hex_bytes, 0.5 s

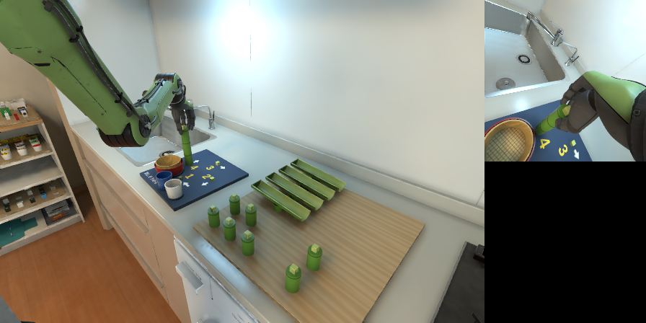R -238 363 936, -1 100 3, 16 -3 99, 29, tips 16 23 124, 22 67 126, 4 68 125, -12 61 121. Base. Camera 532, -1 48 88, 100 3 0

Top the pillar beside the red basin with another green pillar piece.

5A15B358183584EA727B57FF79D8007FA88C7F480186D8017FF8D3802800800800
